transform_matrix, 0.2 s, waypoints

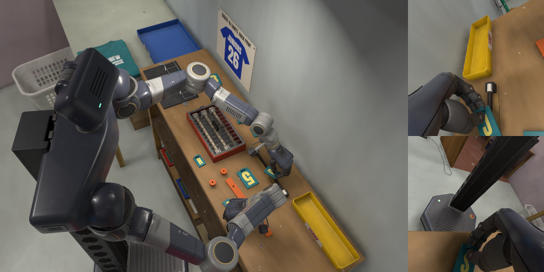R 448 -104 25, 0 -1 -100, -98 21 0, 5, tips 15 35 125, 24 54 126, 6 56 125, -10 40 66, -21 39 59. L 641 61 80, 0 0 -100, -73 69 0, 2, tips 15 -38 124, 23 -56 126, 7 -56 125, -10 -43 56, -22 -42 51. Base. Camera 282 -595 1243, 6 60 -80, 100 -10 0
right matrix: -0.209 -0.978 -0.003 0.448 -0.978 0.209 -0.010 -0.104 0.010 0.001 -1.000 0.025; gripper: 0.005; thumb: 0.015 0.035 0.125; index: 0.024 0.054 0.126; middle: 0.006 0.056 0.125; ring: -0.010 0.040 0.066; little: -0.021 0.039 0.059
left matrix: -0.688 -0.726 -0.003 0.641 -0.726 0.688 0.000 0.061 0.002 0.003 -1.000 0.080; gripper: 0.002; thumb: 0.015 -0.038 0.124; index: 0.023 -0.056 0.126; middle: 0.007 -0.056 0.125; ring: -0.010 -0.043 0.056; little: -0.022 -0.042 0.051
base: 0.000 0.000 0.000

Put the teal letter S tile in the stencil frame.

right matrix: -0.273 -0.962 -0.004 0.448 -0.962 0.273 -0.009 -0.093 0.010 0.002 -1.000 0.057; gripper: 0.000; thumb: 0.016 0.048 0.120; index: 0.023 0.049 0.124; middle: 0.006 0.048 0.122; ring: -0.010 0.040 0.063; little: -0.021 0.039 0.056
left matrix: -0.580 -0.815 -0.005 0.628 -0.815 0.580 0.001 0.084 0.003 0.005 -1.000 0.084; gripper: 0.000; thumb: 0.016 -0.052 0.120; index: 0.023 -0.048 0.123; middle: 0.006 -0.049 0.122
